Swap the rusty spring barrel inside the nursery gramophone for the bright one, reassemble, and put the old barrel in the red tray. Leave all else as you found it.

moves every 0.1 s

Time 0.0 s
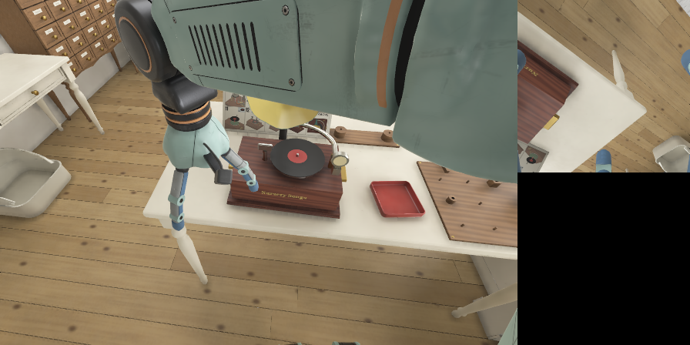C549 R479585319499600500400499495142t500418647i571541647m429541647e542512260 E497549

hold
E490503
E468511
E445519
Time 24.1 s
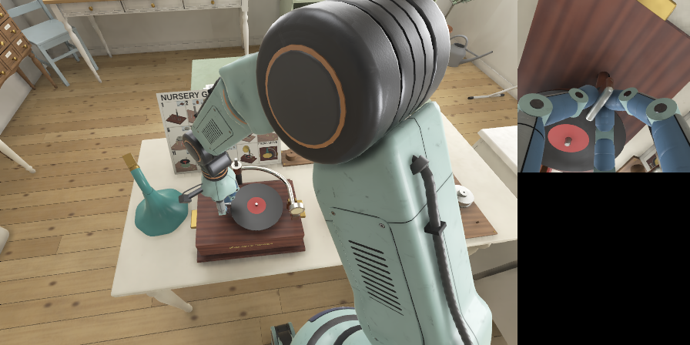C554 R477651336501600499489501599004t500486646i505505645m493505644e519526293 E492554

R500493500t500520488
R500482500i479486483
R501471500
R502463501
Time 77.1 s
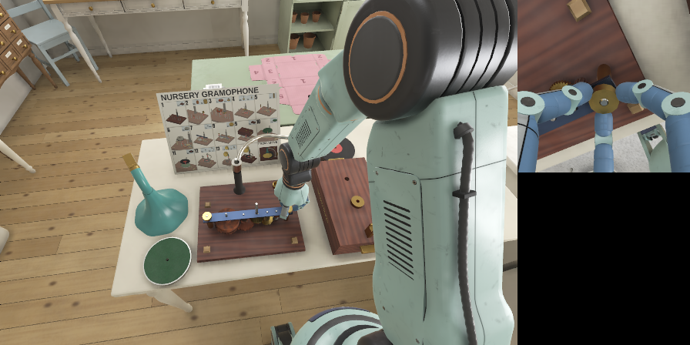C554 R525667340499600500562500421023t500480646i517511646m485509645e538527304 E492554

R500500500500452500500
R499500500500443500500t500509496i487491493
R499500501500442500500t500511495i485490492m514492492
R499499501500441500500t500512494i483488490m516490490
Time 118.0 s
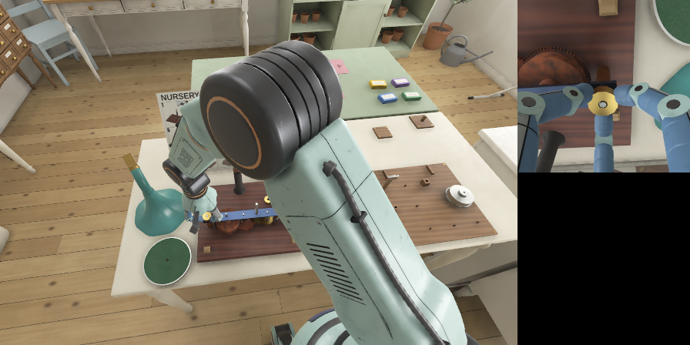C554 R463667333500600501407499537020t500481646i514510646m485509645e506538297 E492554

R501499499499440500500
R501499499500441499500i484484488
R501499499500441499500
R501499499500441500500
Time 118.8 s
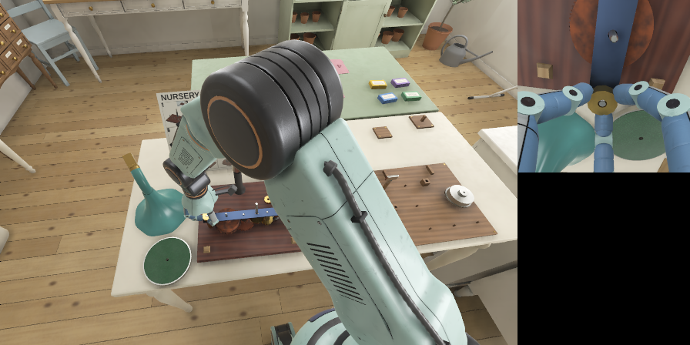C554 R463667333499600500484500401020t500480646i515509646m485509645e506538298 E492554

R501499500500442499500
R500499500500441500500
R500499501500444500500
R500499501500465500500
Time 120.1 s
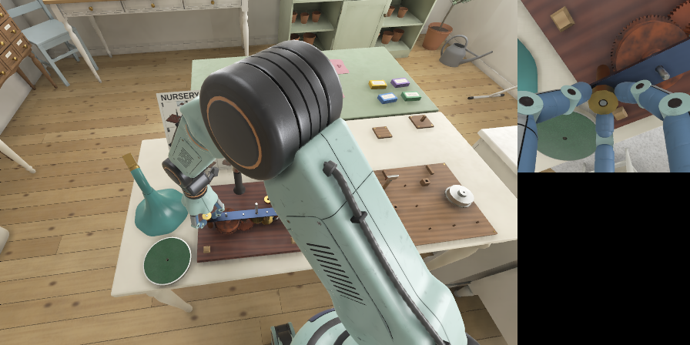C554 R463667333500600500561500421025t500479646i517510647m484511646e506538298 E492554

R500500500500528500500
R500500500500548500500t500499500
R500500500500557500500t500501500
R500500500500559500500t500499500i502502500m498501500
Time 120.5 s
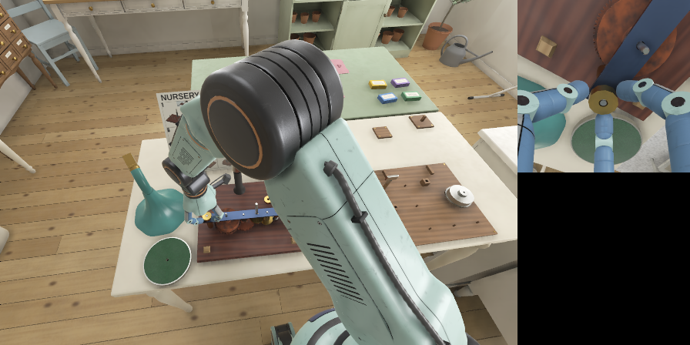C554 R463667333500600500505500400029t500476646i519511647m482511645e506538298 E492554

R500501500500560500500i503502500m497502501
R500500500500559500500m497502501
R500500500500559500500m497501501
R500500499500559500500t500499501
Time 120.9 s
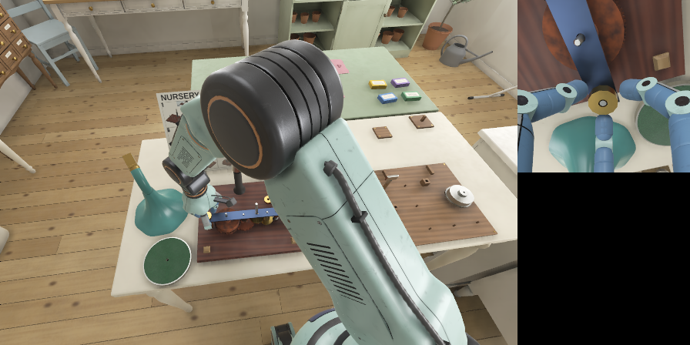C554 R463667333500600500425500434034t500475646i522513647m479513646e506538298 E492554

R500500499500560500500
R500500500501558500500
R500500501501559500500
R500500500500559500500
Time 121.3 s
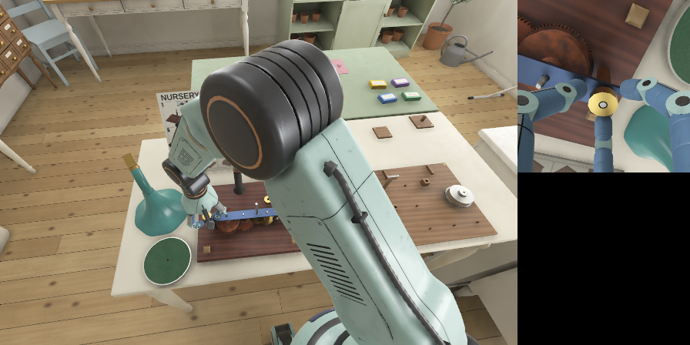C554 R463667333500600501401500517035t500474647i522513647m478512646e506538297 E492554

R500500500500559500500
R500500500500559500500
R500500500500559501500
R500500500500559501500
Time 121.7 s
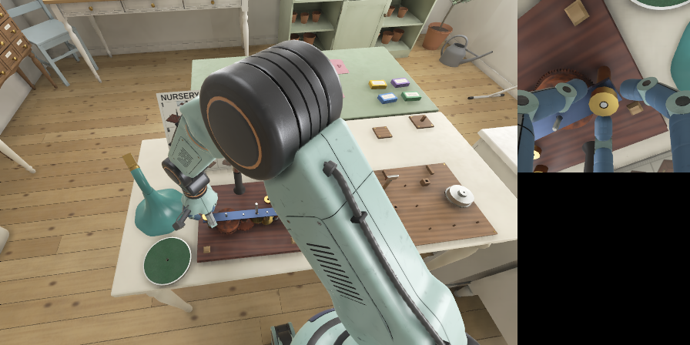C554 R463667333500600500451500587035t500474647i522513647m478512646e506538298 E492554

R500500500500559500500
R500500500500560500500
R500500500500559500500
R501500500500559500500
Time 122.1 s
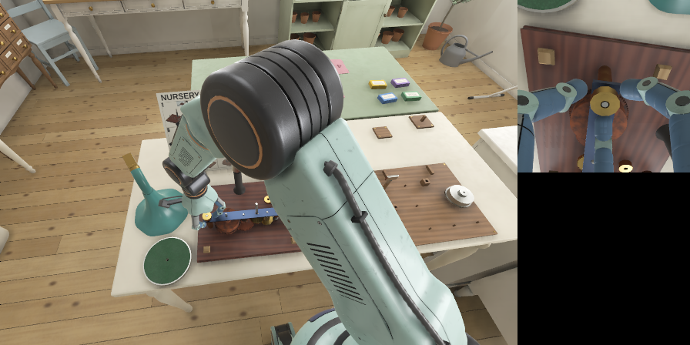C554 R463667333500600500538500593035t500474647i522513647m478512646e506538298 E492554

R500500500501559500500
R500500500501558500500
R500500500500558500500
R500500500500559500500
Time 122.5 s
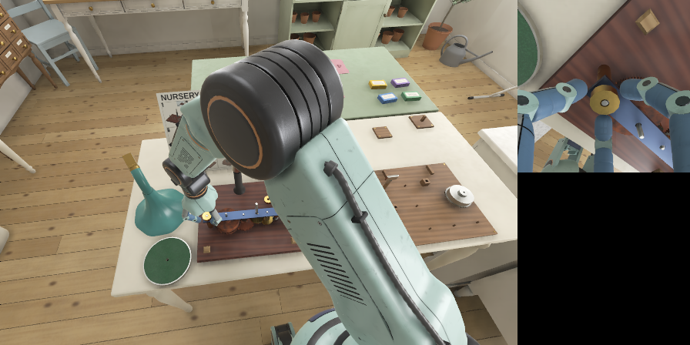C554 R463667333500600500596500530035t500474647i522513647m478512646e506538298 E492554

R500500500500560500500
R500500500500555500500
R500500500500534500500
R500500500500512500500
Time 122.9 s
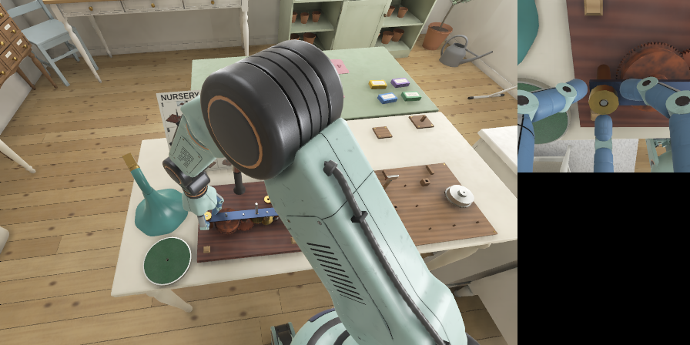C554 R463667333500600500590500457035t500474647i522513647m478512646e506538298 E492554

hold
hold
R500500500500498500500t500506500i496497500m504498500
hold
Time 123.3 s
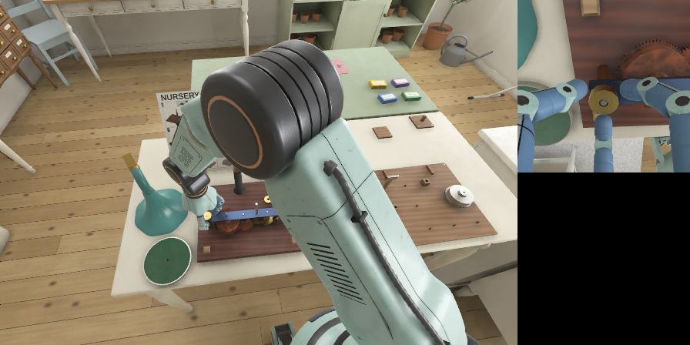C554 R463667333500600500590500456034t500475647i522512647m478512647e506538298 E492554

R500500500500498500500t500506500i496498500m504498500
R500500500500497500500t500504500i496498500m504498500
R500500500500495500500t500505498i495497498m505497498
R500500500500490500500t500509495i489494494m510494494
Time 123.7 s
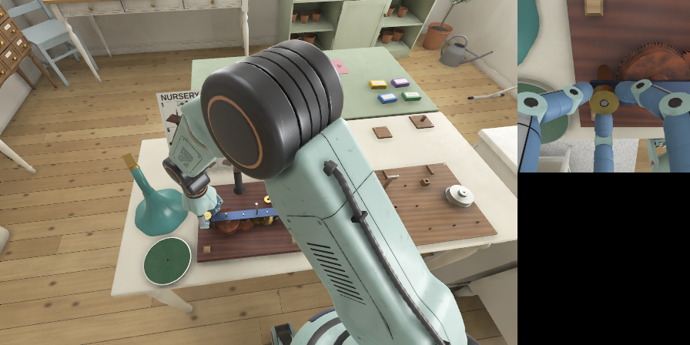C554 R463667333500600500592500460024t500480647i518510647m483510647e506538298 E492554

R500500499500472500500t500512494i486492492m513493493
R500499499500452500500
R500499500500443500500i487491492m513494493
R500499500500442500500t500513494i485489491m515493492
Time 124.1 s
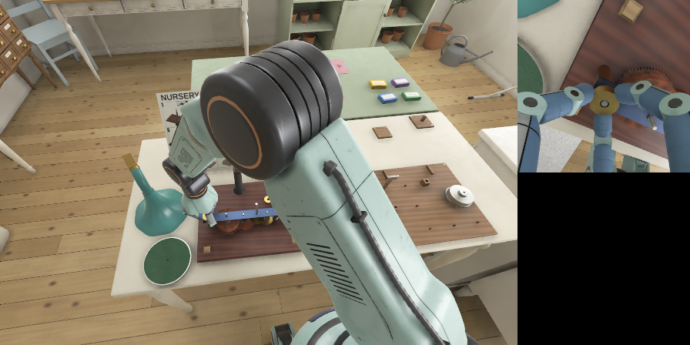C554 R463667333500600500598500521021t500482646i516510646m484508645e506538298 E492554

R500499500500442500500t500514493i483488489m518492490
R500499500500441500500t500515492i482488488m519491489
R500499500500441500500
R500499500500440500500i482487489
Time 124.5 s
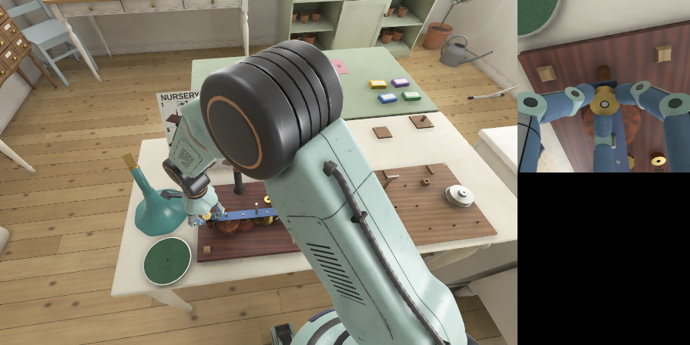C554 R463667333500600501547500589020t500482646i516510645m484508645e506538297 E492554

R500499500500440500500
R500499500499440500500
R500499500499441500500
R499499500500441500500
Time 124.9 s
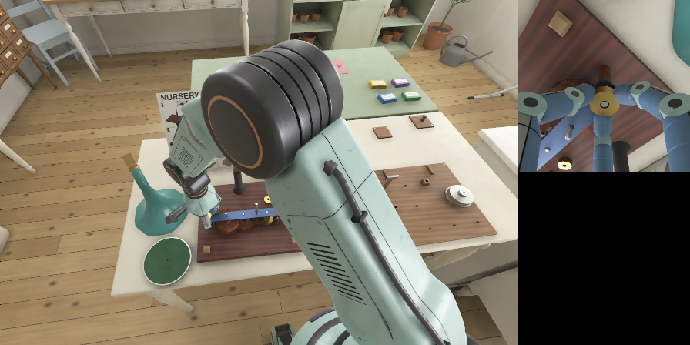C554 R463667333500600500459500591020t500482646i516510645m484508645e506538298 E492554

R499499499500442500500t500514493i483486489m519492489
R499499499500441500500
R500499499500441500500
R500499499500440500500
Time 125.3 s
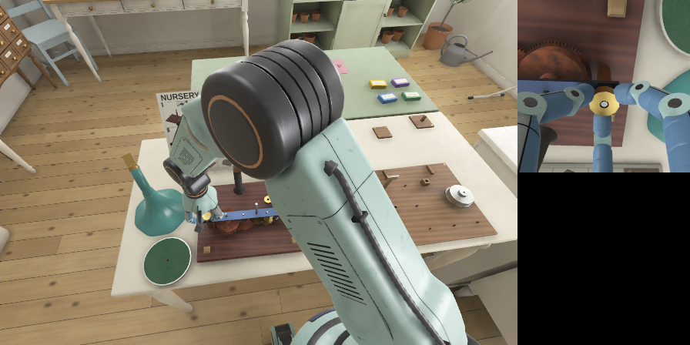C554 R463667333499600500403499526020t500482646i516510645m484508645e506538297 E492554

R499499499500442499500m520493489
R500499499500442499500
R500499498500441500500
R500499498500440500500
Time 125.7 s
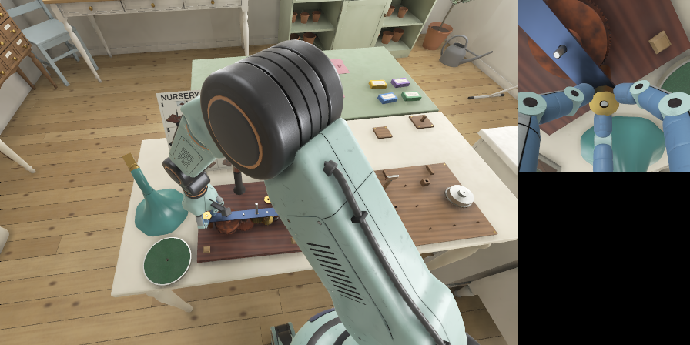C554 R463667334500600500418500443021t500482646i516509645m484508645e506538297 E492554

R500499498500440500500
R500499499500441499500
R501499499500441499500
R501499499499441500500
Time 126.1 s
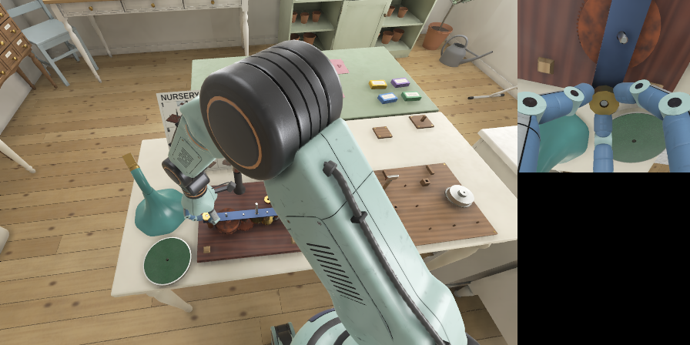C554 R462667334500600501483501402020t500482646i516509645m484508645e506538297 E492554

R501499499499441500500m519494490
R501498499500444500500
R501499499500465500500
R501499499500488500500
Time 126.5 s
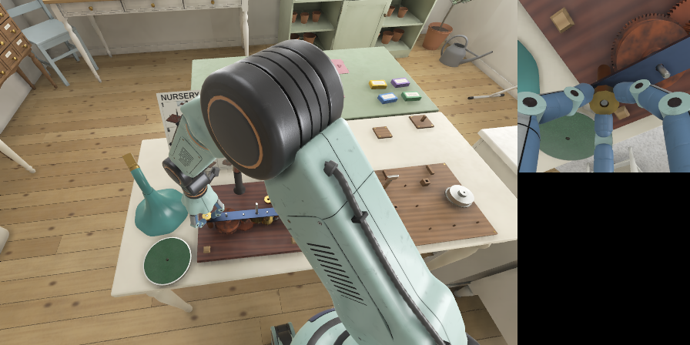C554 R463667333500600500562500422021t500481646i517509646m485509645e506538297 E492554

R501499500500498500500
hold
hold
R501499500500502500500t500512495i486490492m514495493
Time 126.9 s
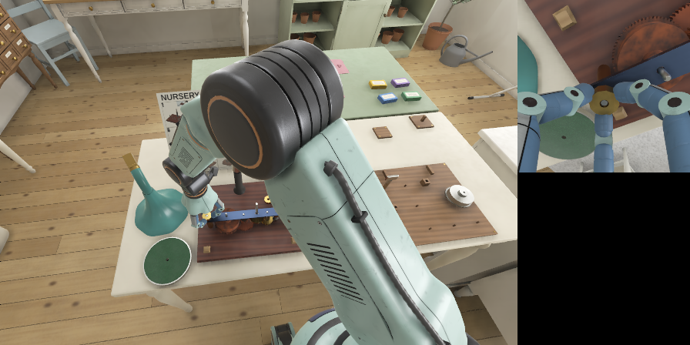C554 R463667333500600500563500423021t500481646i517509646m485509645e506538298 E492554

R501499500500503500500t500504499i495497498m505498498
R501499500500504500500t500499500i501501500m499500500
R501499500500510500500t500497500i503502500m497502500
R501499500500529500500t500496500i503502500m497502500
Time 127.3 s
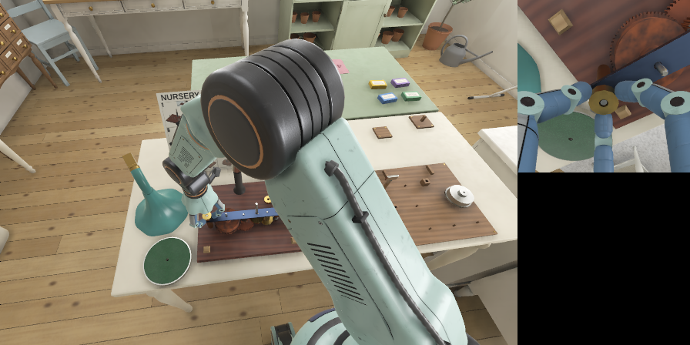C554 R463666333500600500552500414026t500478647i519510646m482510645e506538297 E492554

R500500500500548500500
R500500500500557500500t500498499
R500500500500558500500i501501500m498501500
R500500500500560500500t500499500i501501500m498501501
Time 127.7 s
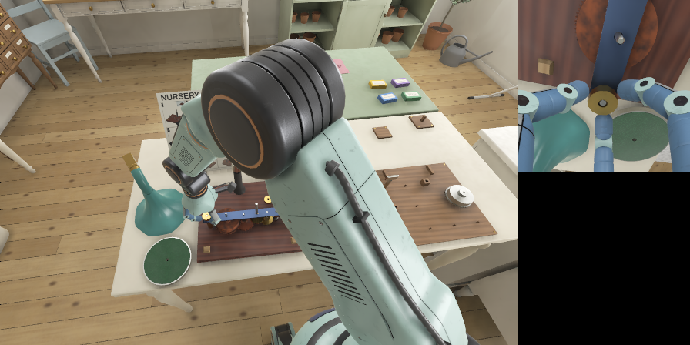C554 R463666333500600500470500405031t500476646i521511646m480511645e506537297 E492554

R500500500500559500500t500499501m497501501
R500500500500559500500t500499501i501501501m498501501
R500500500500559500500
R500500500500559500500
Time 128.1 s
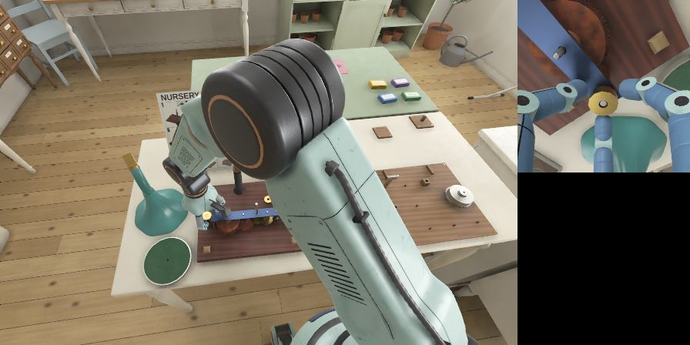C554 R463666333500600500407500463034t500475647i522512647m478512646e506537297 E492554

R500500500500560500500
R500500500500559500500
R500500500500559500500
R500500500500559500500
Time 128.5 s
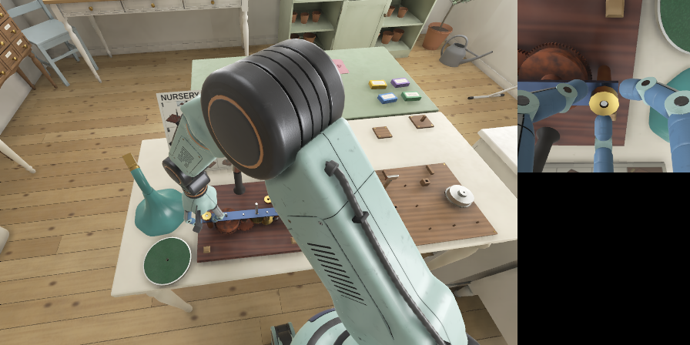C554 R463666333500600500413500550034t500475647i522512647m478512646e506538297 E492554

R500500500500559500500
R500500500500559500500
R500500500500559500500
R500500500501558500500
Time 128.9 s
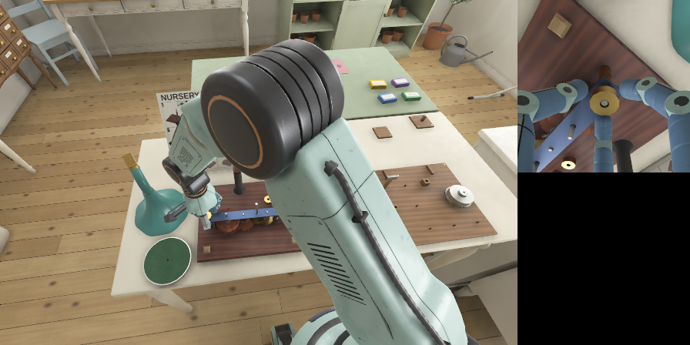C554 R463666333500600500484500599034t500475647i522512647m478512646e506538298 E492554

R500500500501559500500
R500500499500559501500
R500500500500560501500
R500500500500559500500
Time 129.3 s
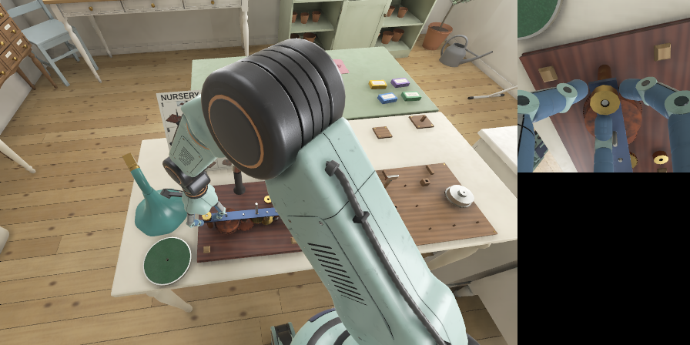C554 R463666333500600500567500574034t500475647i522512647m478512646e506537297 E492554

R500500500500559500500
R500500500500559500500
R500500500500559500500
R500500500500560500500
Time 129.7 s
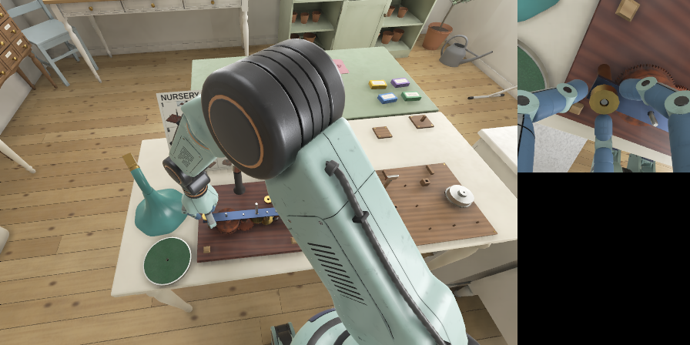C554 R463666333500600500600500506034t500475647i522512647m478512646e506538298 E492554

R500500500500555500500
R500500500501534500500
R500500500500513500500
R500500500500502500500
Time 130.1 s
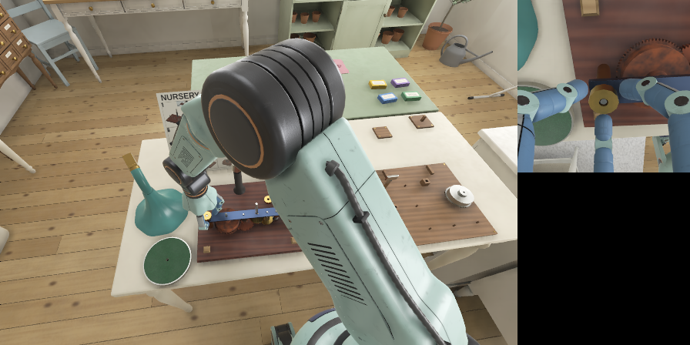C554 R463666333499600500589501454034t500475647i522512647m478512646e506537297 E492554

hold
hold
R499500500500499500500t500505500i495497500m504498500
R499500500500498500500
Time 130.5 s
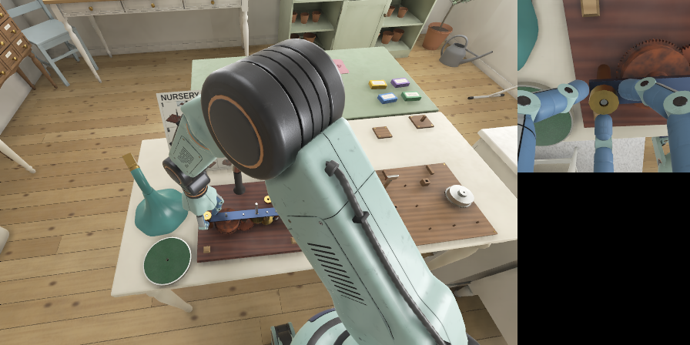C554 R463666333499600500589501455030t500477647i520511647m480512647e506537297 E492554

R500500500500497500500t500505500i494497500m504498500
R501500500500497500500t500501500i498499499m501500500
R500500500500496500500t500505498i492496496m505497497
R500500500500490500500t500509496i488493494m510494495
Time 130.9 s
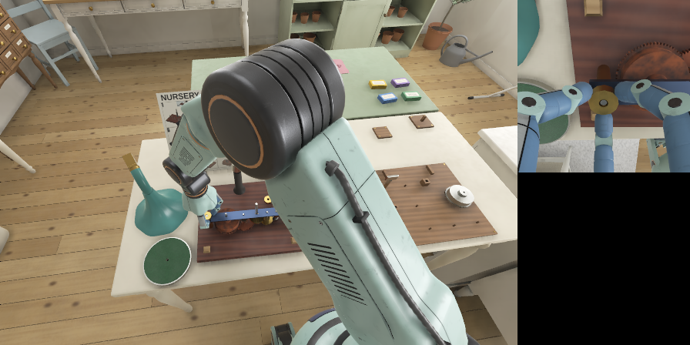C554 R463666333499600500592501461024t500480647i517510647m483510645e506537297 E492554

R500500499500471500500t500508496i490494495m508495496
R500500499500452500500t500508496i489493494m509495496
R500499499500443499500t500510496i487491493m511494495
R500499499500441499500t500512494i485490491m513493493
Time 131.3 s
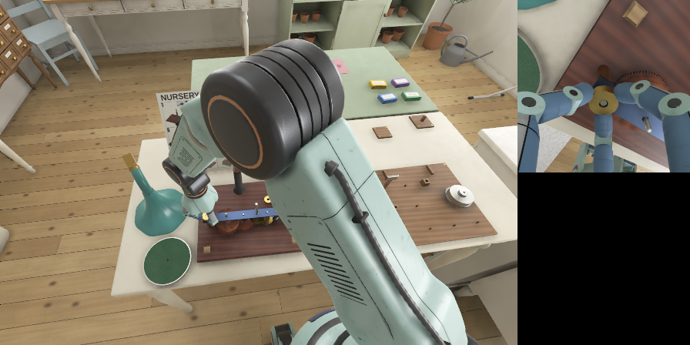C554 R463667333500600501596500530022t500481646i517510646m484509645e506538297 E492554

R500499499499441500500t500513494i483489490m515492492
R500499499499440500500t500514493i481488488m517491490
R500499499500442500500t500515493i480487488m518490489
R500499499500442500500
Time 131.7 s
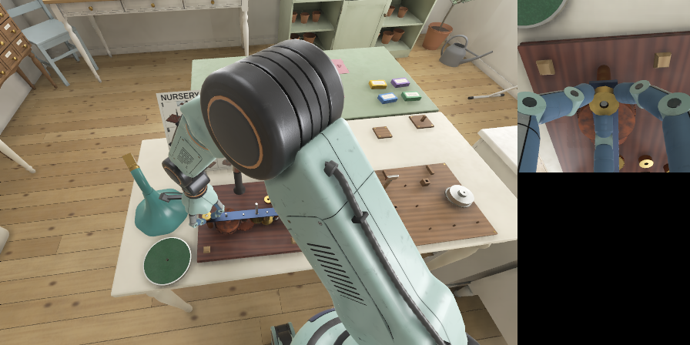C554 R463667333500600501537500593021t500482645i516509646m484509645e506538297 E492554

R500499499500441500500
R500499499500441500500
R500499500499441500500
R500499500499441500500
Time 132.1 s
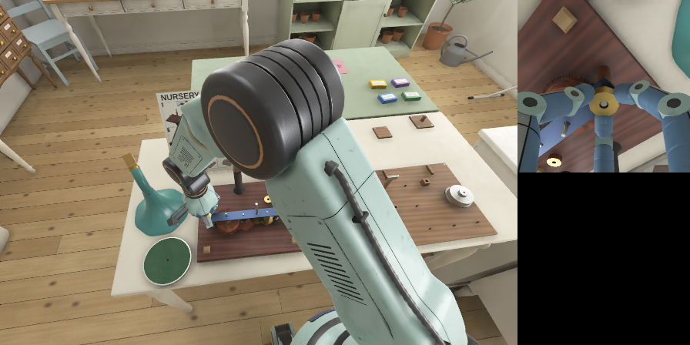C554 R463667333500600500451500587021t500482646i516509646m484509645e506538297 E492554

R500499499500441500500
R500499499500441500500
R500499500500440500500
R500499500500440500500i482488489m519490489
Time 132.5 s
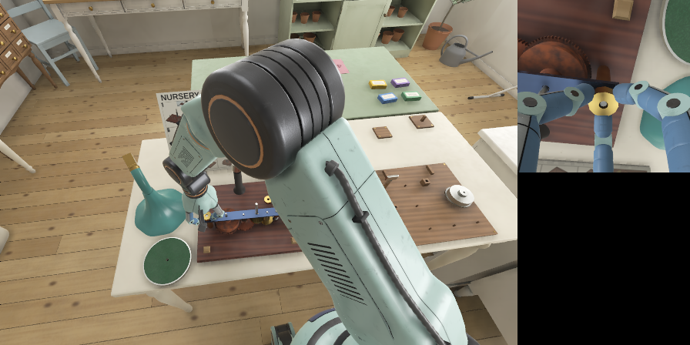C554 R463666333499600500401499517021t500482646i516509646m484509645e506538297 E492554

R500499500500440500500
R500499500500441499500
R500499499500441500500
R500499499500440500500
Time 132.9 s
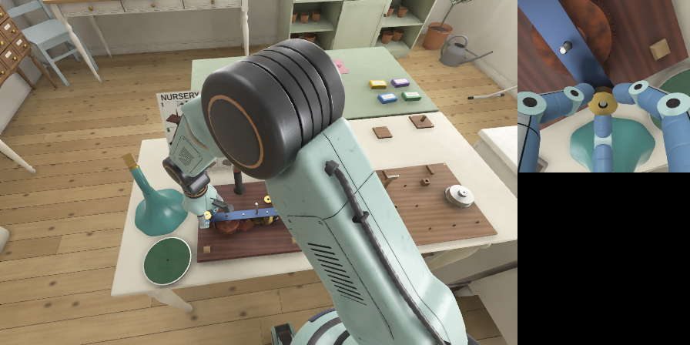C554 R463666333500600500425500434021t500481646i516509646m483509645e506537297 E492554

R500499500500441500500
R500499500500441500500
R500499499500441500500
R499499499500440500500
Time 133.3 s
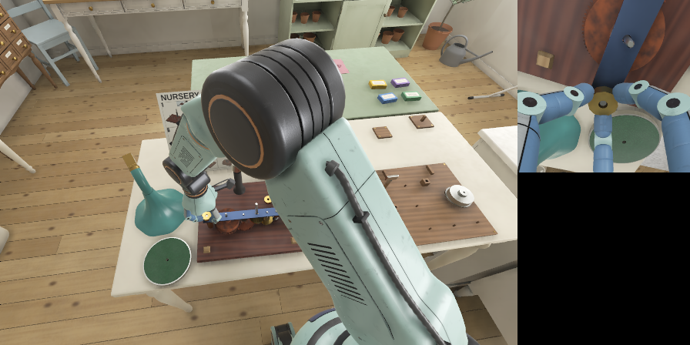C554 R463666333500600500504500400021t500481646i516509646m484509645e506537297 E492554

R499499499500441500500
R500499499500445500500
R500499499500466500500
R500499499500487500500
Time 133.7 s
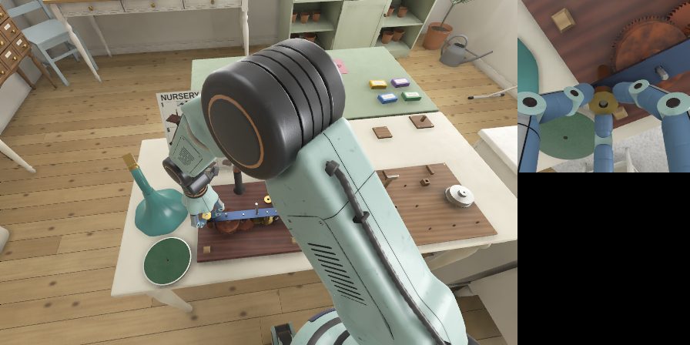C554 R463666333500600500563501422021t500481646i516509646m484509645e506537297 E492554

hold
hold
R500499499500502500500t500512494i486491492m514492492
R500499499500503500500t500504498i495497498m505497498
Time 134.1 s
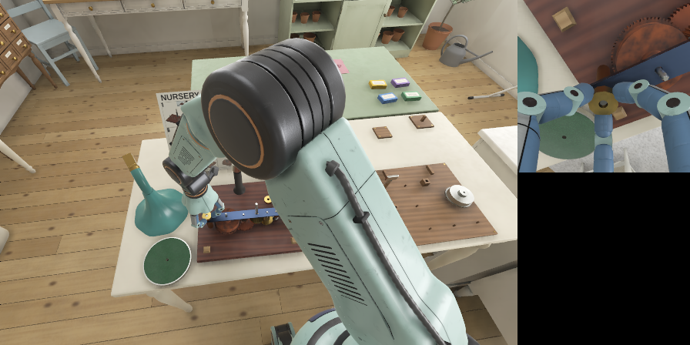C554 R463666333500600501563501422021t500481646i517508646m484509645e506537297 E492554

R500499499500505500500t500499500i501501500m499500500
R500499499500510500500t500497500i502502500m497502500
R500500500500529500500t500496500i503502500m496502500
R500500500500549500500
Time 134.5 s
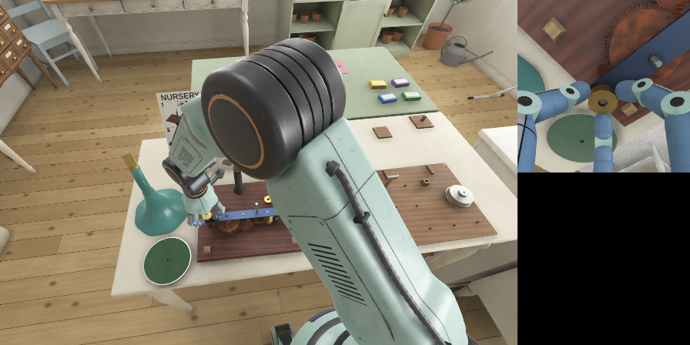C554 R463666333500600501535501406028t500477646i520510646m481511645e506537297 E492554

R500500500500557500500i503502500
R500500500500558500500t500499500m498501501
R500500500500559500500t500499500m498501501
R500500500500560500500i501501500m498502501
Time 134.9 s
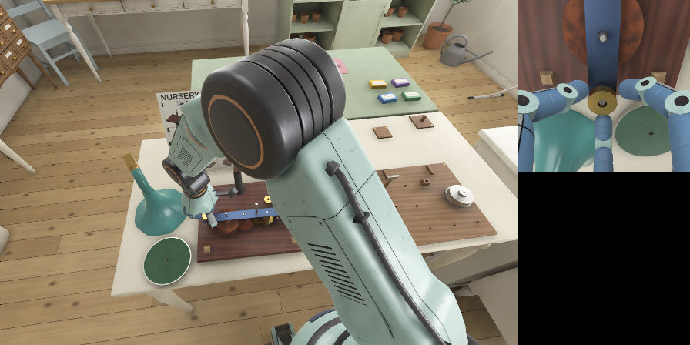C554 R463666333500600500450500413033t500475646i522512646m479512646e506537297 E492554

R500500500500560500500t500499500
R500500500500559500500
R500500500500558500500
R500500500500558500500
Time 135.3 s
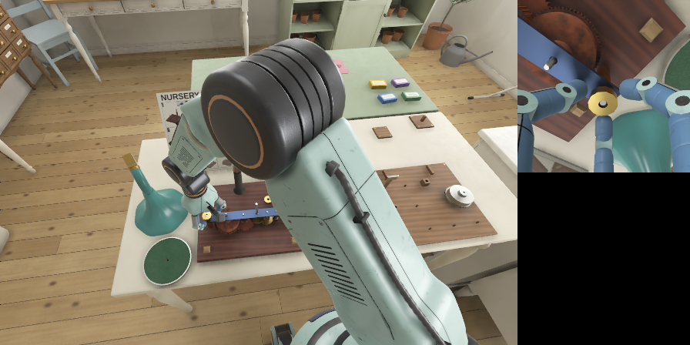C554 R463666333500600500401500484035t500475646i522512647m478513646e506537297 E492554

R500500500500559500500
R500500500500560500500
R500500500500559500500
R500500500501559500500
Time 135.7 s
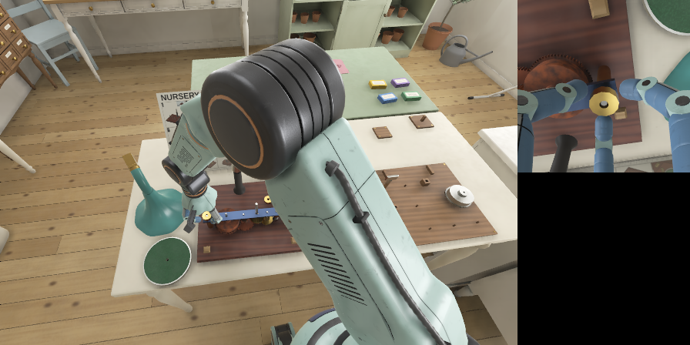C554 R463666333500600500426500568035t500475646i522512647m478513646e506537297 E492554

R500500500501559500500
R500500500500559501500
R500500500500560501500
R500500500500559500500
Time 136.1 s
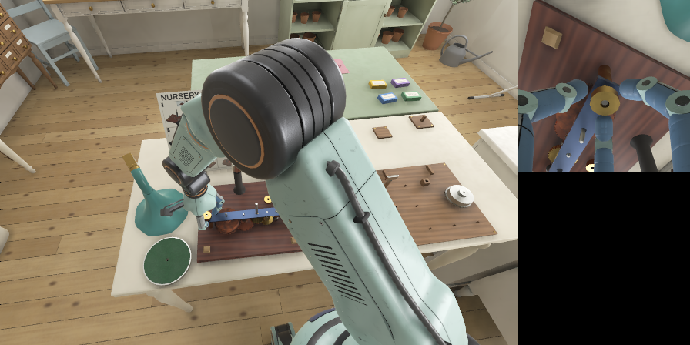C554 R463666333500600500496500600035t500475646i522512647m478513646e506537297 E492554

R500500500500558500500
R500500500500559500500
R500500500500559500500
R500500500500559500500
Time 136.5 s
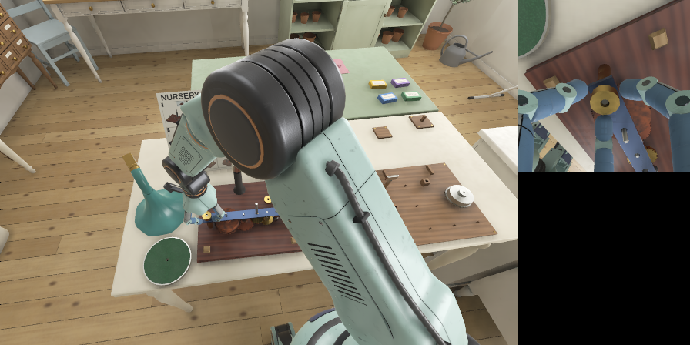C554 R463666333500600500582500558035t500475646i522512647m478513646e506537297 E492554

R500500500500560500500
R500500500501559500500
R500500500501559500500
R500500500500554500500
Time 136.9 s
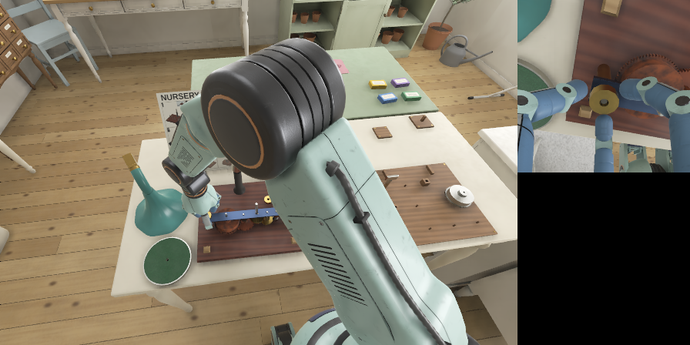C554 R463666333500600500596500473035t500475646i522512647m478513646e506537297 E492554

R500500500500534500500
R500500500500512500500
hold
hold
R500500500500499500500t500504500i496498500m504498500
